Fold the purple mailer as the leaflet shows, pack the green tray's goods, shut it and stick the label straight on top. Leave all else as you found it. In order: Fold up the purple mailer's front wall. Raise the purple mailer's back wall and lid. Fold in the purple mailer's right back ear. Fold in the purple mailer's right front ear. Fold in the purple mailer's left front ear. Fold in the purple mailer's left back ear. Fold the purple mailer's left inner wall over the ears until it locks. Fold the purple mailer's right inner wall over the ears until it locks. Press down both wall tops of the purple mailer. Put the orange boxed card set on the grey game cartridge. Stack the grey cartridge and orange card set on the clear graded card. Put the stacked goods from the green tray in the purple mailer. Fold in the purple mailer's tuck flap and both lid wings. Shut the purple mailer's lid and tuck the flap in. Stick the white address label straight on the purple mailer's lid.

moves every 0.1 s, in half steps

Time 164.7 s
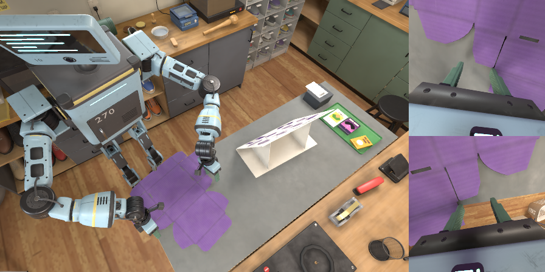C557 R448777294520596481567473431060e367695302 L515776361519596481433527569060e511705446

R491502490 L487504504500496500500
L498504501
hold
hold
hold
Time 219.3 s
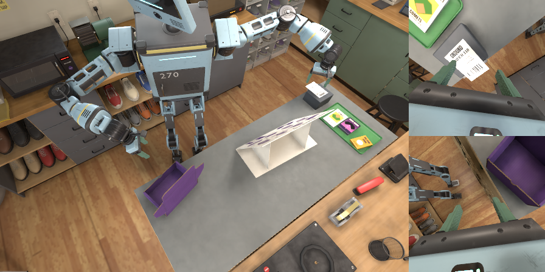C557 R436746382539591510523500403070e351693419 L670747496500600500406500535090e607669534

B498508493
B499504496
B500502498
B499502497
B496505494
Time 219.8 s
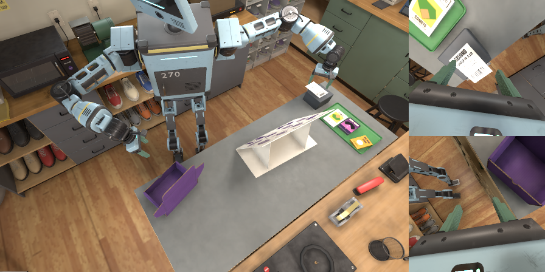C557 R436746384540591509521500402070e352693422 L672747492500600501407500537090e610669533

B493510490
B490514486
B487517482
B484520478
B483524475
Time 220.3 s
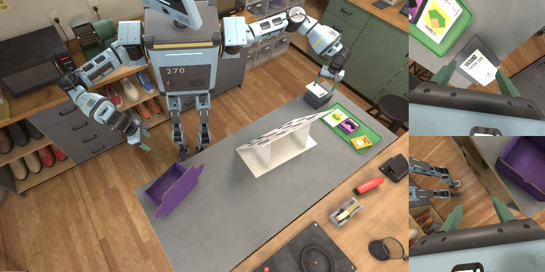C557 R437746394540591506515500401070e355693436 L679747487500600501410500543090e619669532

B481527472
B479530469
B477532466
B476534464
B474536462
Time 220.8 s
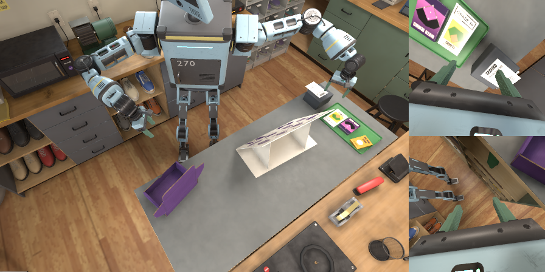C557 R440746414541591501502500400070e364693465 L692747475500600501416500554090e638669527

B473537461
B473538460
B473539459
B472540458
B472540458
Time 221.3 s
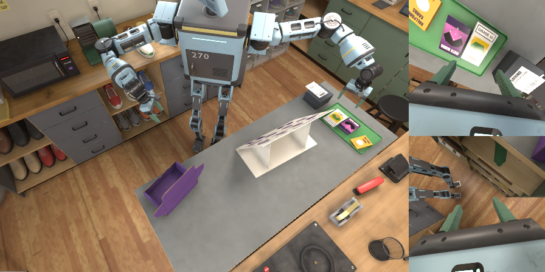C557 R447746437540591495486500401070e379693499 L706747458500600501425500567090e660669518

B473539459
B473538460
B474537462
B475535463
B477533465
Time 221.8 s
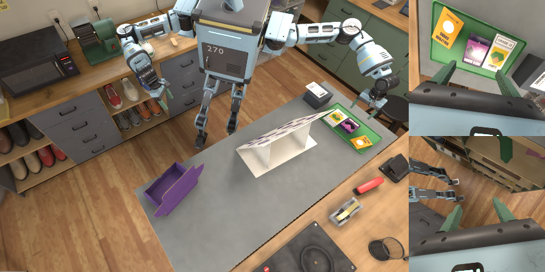C557 R458746458539591489472500404070e400693529 L717747441500600500436500577090e680669506

B478531467
B480528470
B482525473
B484522477
B486519480
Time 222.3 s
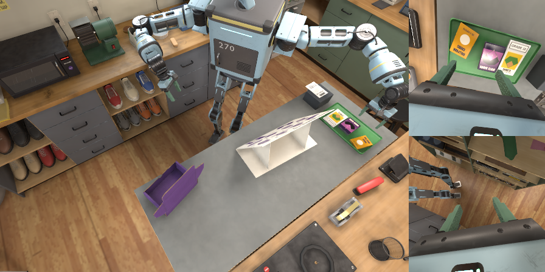C557 R466746470538591485463500407070e418693549 L722747428500600500444500583090e693669496

B488515484
B491511488
B494508491
hold
hold
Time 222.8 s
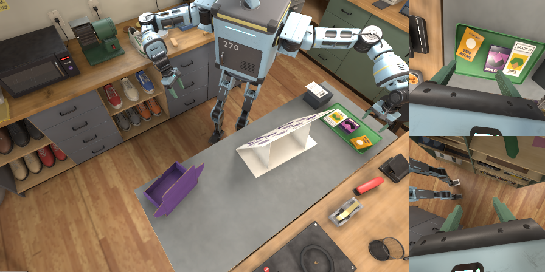C557 R470746475537591484459500409070e425693557 L724747422500600500447500585090e698669491

hold
hold
hold
hold
hold
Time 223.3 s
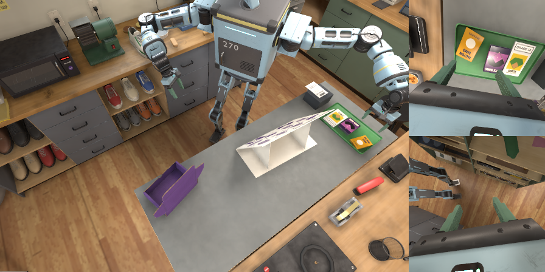C557 R470746475537591484459500409070e425693556 L724747422500600500447500585090e698669491

hold
L504534484500516500494
L510568470500532500488
L510580464500538500500
L509570468498534501500
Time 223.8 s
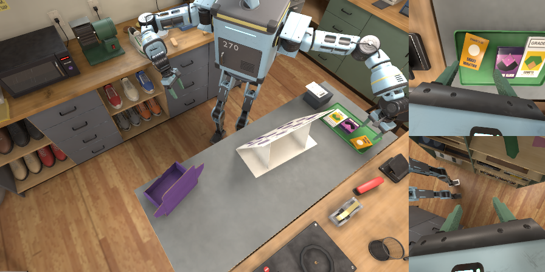C557 R470746475537591484459500409070e425693556 L726761416500600500468499595078e697675483

L505546480498520501500
L502520491499506498500
hold
hold
hold
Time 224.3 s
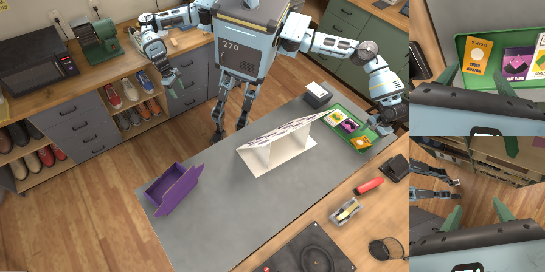C557 R470746475537591484459500409070e425693556 L726765415500600500473500596078e695679478

L481522493500498500497
L465542487500498500497
L472544491500500500496
L493532498
L502524499
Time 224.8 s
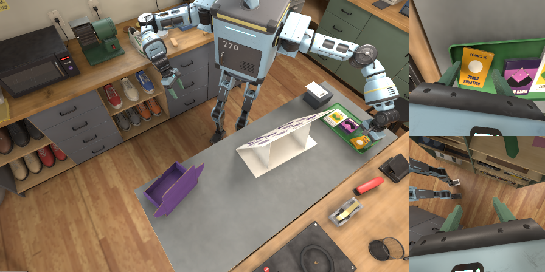C557 R470746475537591484459500409070e425693556 L722774413500600500472500596072e694681475

L500522500
L500516500
L500512500500500500497
L500504500500500500497
L498500501500500500497
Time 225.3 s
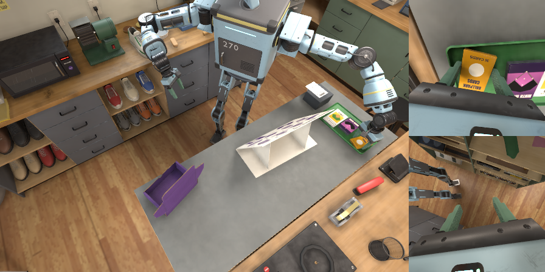C557 R470746475537591484459500409070e425693556 L722777413500600500472500596066e693682473

hold
L500500500500500500497
hold
L500500500500500500497
L500500500500500500497
L500498500500500500497
L500486500500500500497
L500472500500500500497
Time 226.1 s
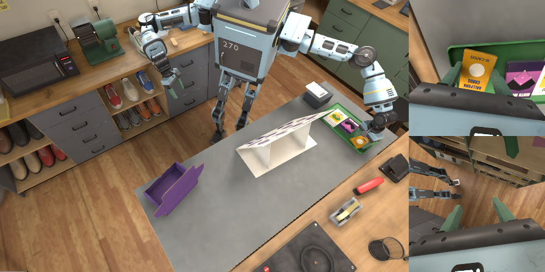C557 R470746475537591484459500409070e425693556 L721776413500600500472500596065e693682474

L500464500500500500497
L500466500500500500497
L500480500500500500497
L500494500500500500497
L500500500501500502497
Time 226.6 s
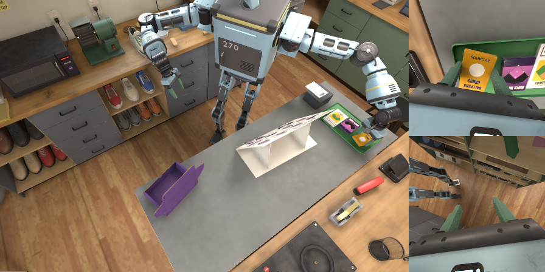C557 R470746475537591484459500409070e425693556 L721769413500600500472500596065e694679477

L500500500500500500497
L500500500500500500497
L500500506500498500497
L492500531500488500497
L484500559500478500497
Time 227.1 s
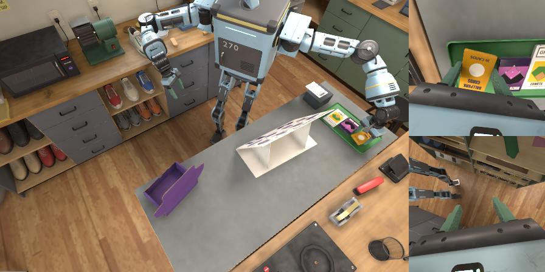C557 R470746475537591484459500409070e425693556 L721769416500600500469500595065e695678479

L479498573500472500497
L478498573500472500497
L480500568500476500497e510470555
L482504561501478502497
L486510546
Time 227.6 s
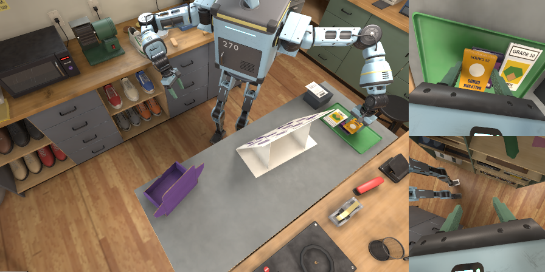C557 R470746475537591484459500409070e425693556 L715770436500600500446500584065e699668494

L492514529
L496512514
L499510504
L500506500
hold
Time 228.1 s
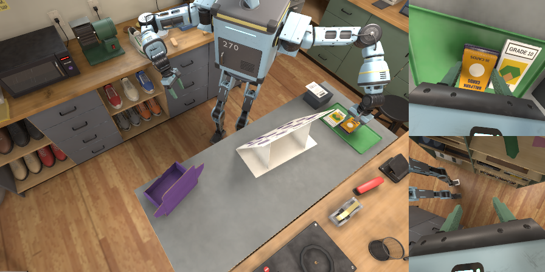C557 R470746475537591484459500409070e425693556 L715772439500600500446500584065e699668496

hold
L500502500
L500504500500498500515
hold
L500502500500500500500
hold
L501500502
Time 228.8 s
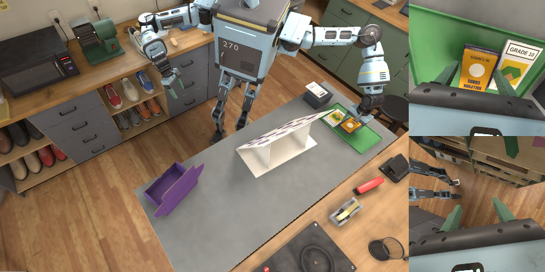C557 R470746475537591484459500409070e425693556 L715773439500600500445500584080e699668495

L506500507
L512502513
L511508509
L505514503
L500514500
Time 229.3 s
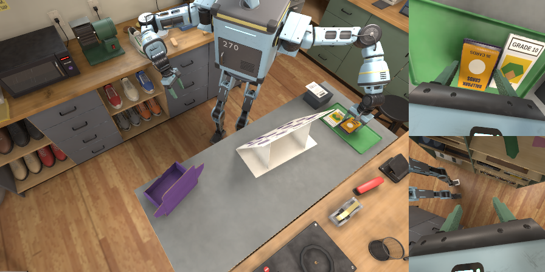C557 R470746475537591484459500409070e425693556 L716774440500600500445500584080e699669496

L500510500
hold
L500504500500500500497
L500504500500500500497
L500504500500502500497
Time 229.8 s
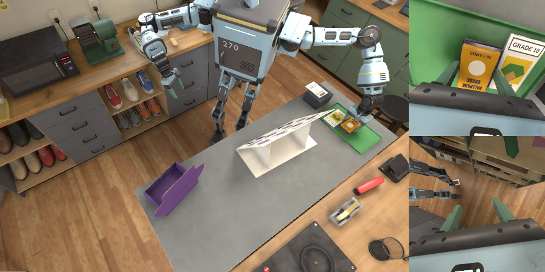C557 R470746475537591484459500409070e425693556 L717776441500600500445499584077e699669495

L499502498500502500497
L499502498498500499500
L499502498498500499497
hold
L500504500500500500497
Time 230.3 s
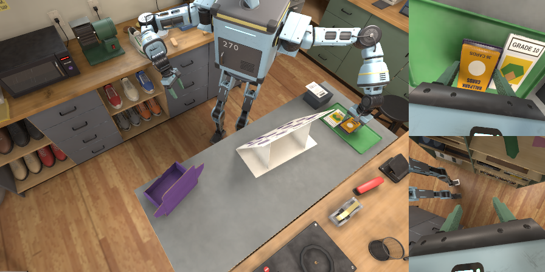C557 R470746475537591484459500409070e425693556 L716775441500600500446500584076e699669495

L500504500500500500497
L500502500498500501497
L500496500498500499497
L500486500499500498497
L500476500500500500497
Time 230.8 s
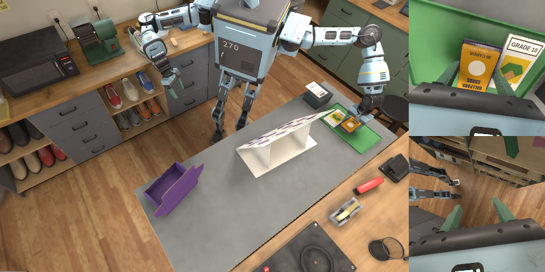C557 R470746475537591484459500409070e425693556 L716774441500600500446500584076e699668496

L500474500500500500497
L502478499500500500497
L500488500500500500497
L500496500500500500497
L500500500500500500497
L500500500500500500497
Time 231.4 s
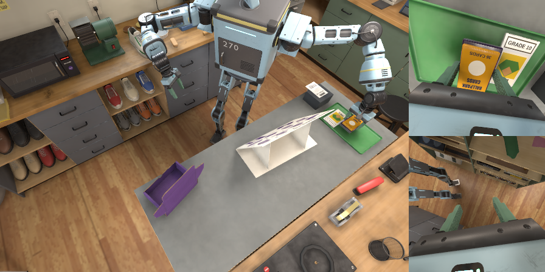C557 R470746475537591484459500409070e425693556 L717770440500600500446500584076e699666498

L488500510500500500497
L471500529500500500497
L458500543500500500497
L453500547500500500497
L453500547500500500497
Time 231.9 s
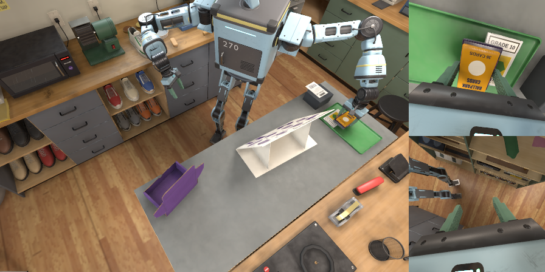C557 R470746475537591484459500409070e425693556 L709770449500600500446500584076e698661503

L453500545500500500497
L464504535500500500497
L482510518
L497514503
L502514499
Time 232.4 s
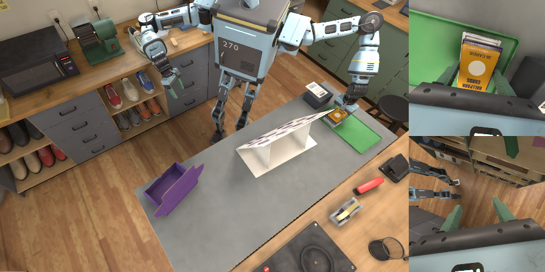C557 R470746475537591484459500409070e425693556 L701772456500600500446500584076e697658505

L499508498
hold
L500502500498500501514
hold
hold
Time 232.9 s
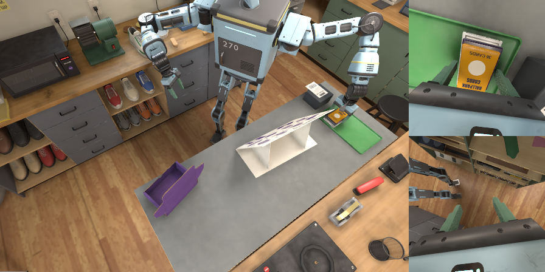C557 R470746475537591484459500409070e425693556 L701773456500600500446500584090e698658504

hold
L500506500
L500518500
L500522500
L499518498
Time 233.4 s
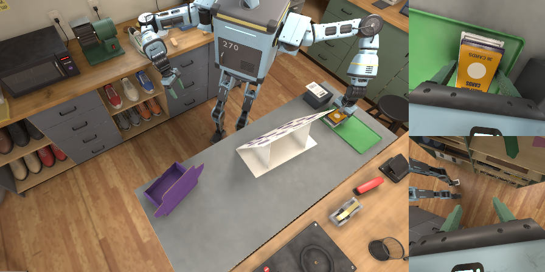C557 R470746475537591484459500409070e425693556 L701776456500600500446500584090e698660503

L499510498
hold
L501502502
L501502502500500500497
hold
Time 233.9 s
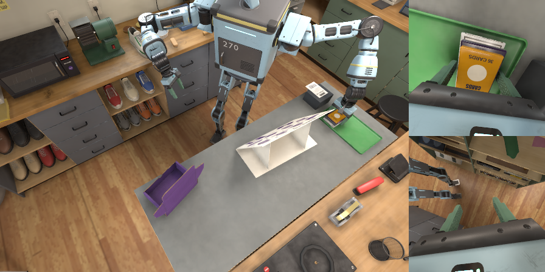C557 R470746475537591484459500409070e425693556 L701778456500600500446500584086e698661502

L500502500500500500497
L500502500500500500497
hold
L500502500500500500497
hold
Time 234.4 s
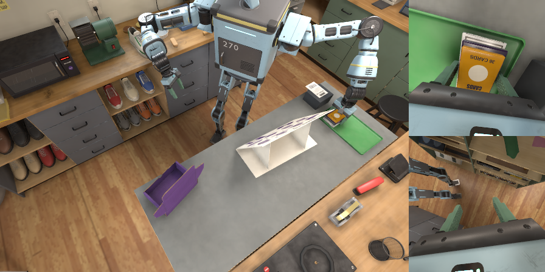C557 R470746475537591484459500409070e425693556 L701778456500600500446499584080e698661501

L500502500499500498497
hold
L500502500500500500497
L500502500500500500497
L500502500498500501497
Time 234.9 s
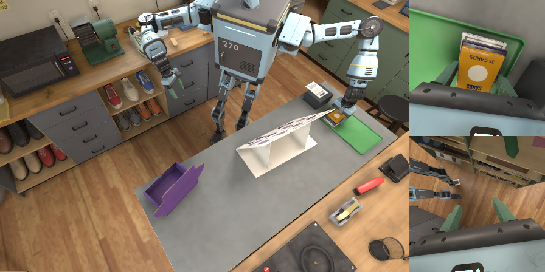C557 R470746475537591484459500409070e425693556 L701778456500600501445499584079e698661501

L500500500498500501497
L502486499500500500497
L502468499500500500497
L500446500498500499497e494476537
L499428502499500498497
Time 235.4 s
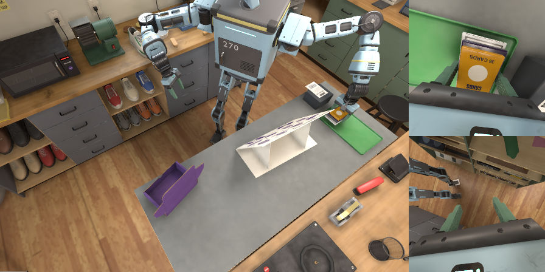C557 R470746475537591484459500409070e425693556 L701769456500600500446500584079e697657506

L500414500500500500497
L500408500501500502497
L500412500500500500497
L499424502500500500497
L500454500500500500497
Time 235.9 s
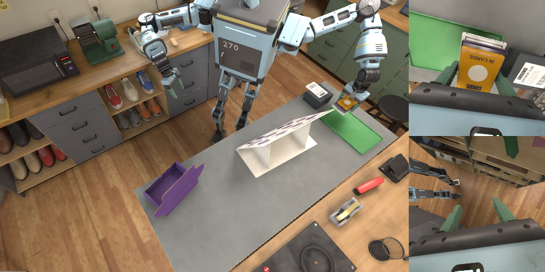C557 R470746475537591484459500409070e425693556 L701747456500600500445500584079e693647517

L500486500500500500497
L499500498500500500497
L500500500500500500497
L500500500500500500497
L500500500500500500497 B501498502
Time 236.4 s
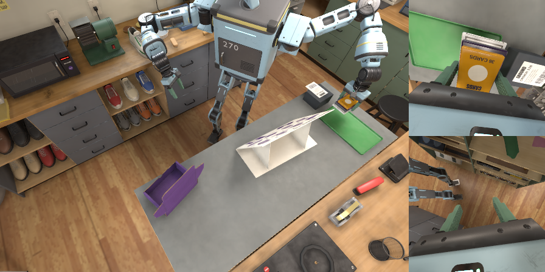C557 R470746475537591484459500409070e425693556 L701747456500600500445500584079e693646518

L500500500500500500497 B504495505
L498498501500500500497 B507491509
L498496499500500500497 B510488512
L498496499500500500497 B512484515
B514481519
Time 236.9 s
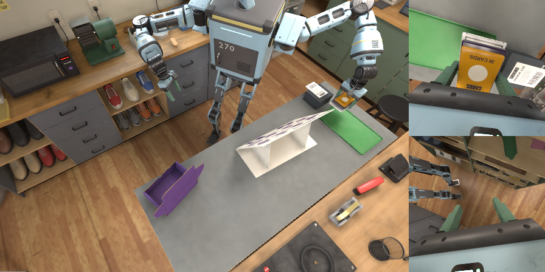C557 R466746471538591485462500407070e418693550 L698747460500600500443500582079e687647521

B517478522
B519476525
B521473528
B524471530
B526469532
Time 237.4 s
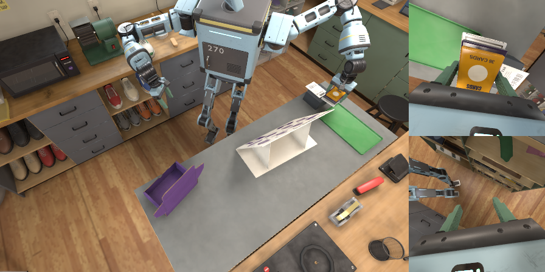C557 R455746456539591489473500404070e401693532 L687747471500600500434500575079e671647530

B527467534
B528465536
B528464537
B529464538
B530463538
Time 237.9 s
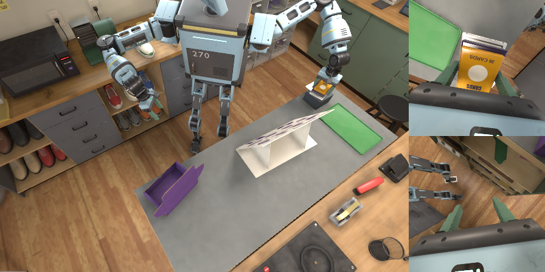C557 R444746436540591495487500401070e380693504 L672747484500600500424500565079e648647540

B531462539
B531462539
B530463538
L500500500 B530464537
B529465537
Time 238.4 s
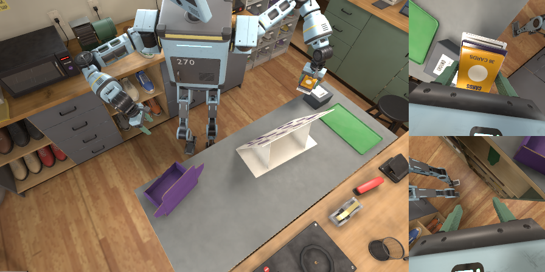C557 R436746416541591500500500400070e362693472 L656747493500600500416500554079e622647546

B528466536
B526467534
B524469531
B523471529
B521474527
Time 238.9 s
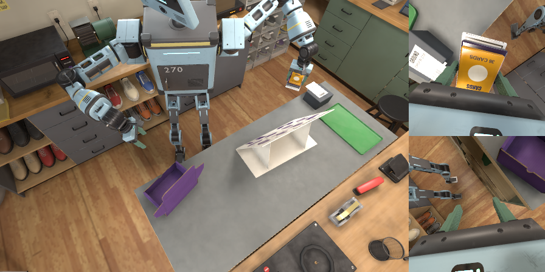C557 R431746394540591506513500401070e351693442 L638747500500600500409500542079e600647548

B519476525
B516479521
B514482518
L501500502500500500497 B511486515
L502500499500500500497 B509489511
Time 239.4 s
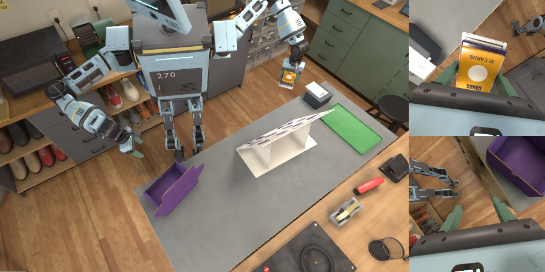C557 R429746383540591509520500402070e346693423 L628747503500600500407500536079e586647548

L502500501500500500497 B506492508
L501500502500500500497 B503495504
L501498502500500500497 B501498502
L501498502500500500497 B500498502
L500500500500500500497 B501495505
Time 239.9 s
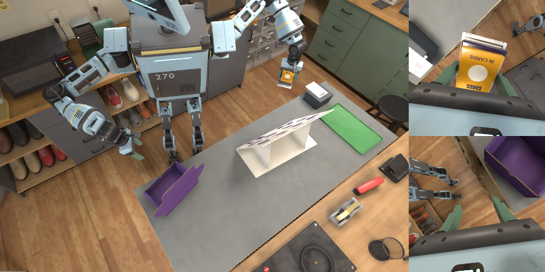C557 R429746381539591509522500402070e345693419 L626747504500600500406500534079e582647548

L498500499500500500497 B502491507
L498496499500500500497 B503487510
L498496499500500500497 B503484512
B504482515
B504479517
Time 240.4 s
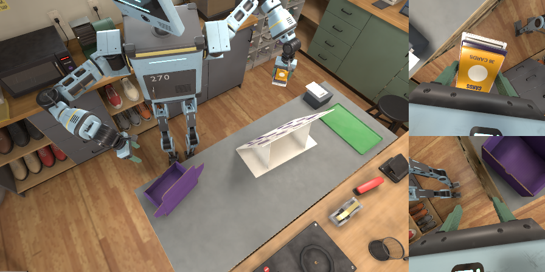C557 R427746377539591511526500403070e341693411 L619747508500600500405500531079e573647550

B505477519
B505474521
B506472523
B507469525
B507468527
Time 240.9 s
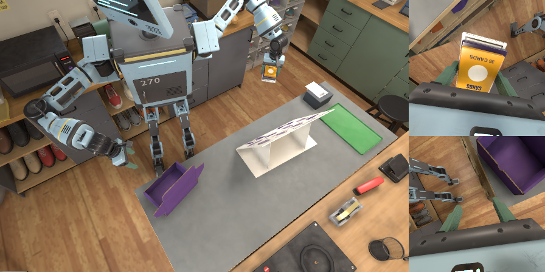C557 R423746369538591514534500406070e334693396 L603747515500600500403500523079e554647554

B507466528
B508465529
B508463530
B508462531
B509462532
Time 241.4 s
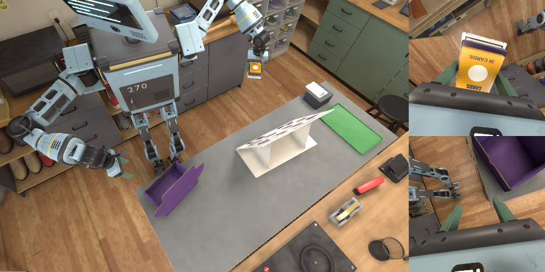C557 R418746356536591519545500411070e327693374 L579747524500600500401500510079e528647556

B509462532
B509461532
B508461532
B508461532
B508462531
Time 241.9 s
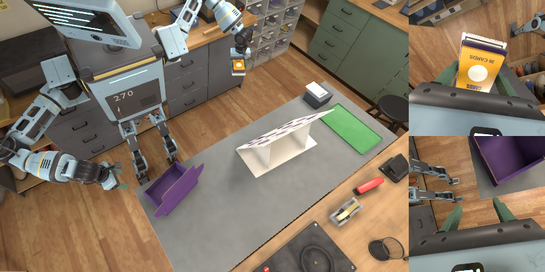C557 R415746344534591522555500416070e323693350 L556747529500600500400500499079e500647555

B508463530
B508464529
B508465529
B508467528
B507469526
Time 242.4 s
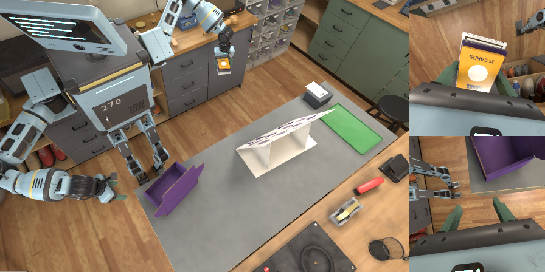C557 R413746331531591526564500424070e321693327 L531747531500600500401500487079e474647551

B506471524
B505473522
L501500502500500500497 B505475520
L500500500500500500497 B505478518
L502500499500500500497 B504480516
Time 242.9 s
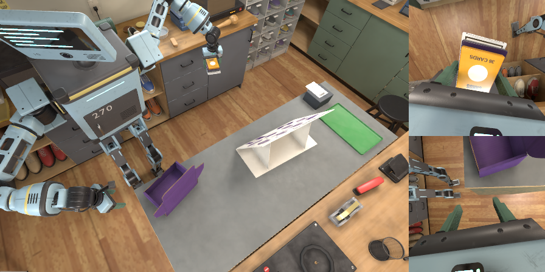C557 R413746322529591529570500429070e321693311 L515747531500600500402500479079e455647546

L502500499500500500497 B503483514
L501498502500500500497 B503486512
L499498502500500500497 B502489509
B502493506
B501496503
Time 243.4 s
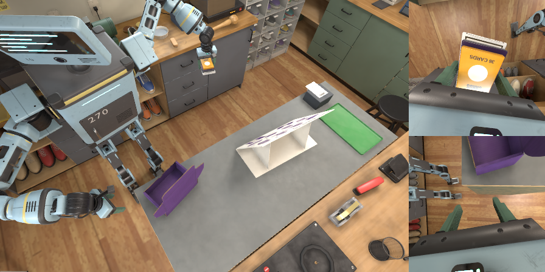C557 R413746318528591530573500431070e322693303 L508747530500600500403500476079e446647543

L502500501500500500497
L501500502500500500497
L500500500500500500497
L500500500500500500497
L499498498500500500497
hold
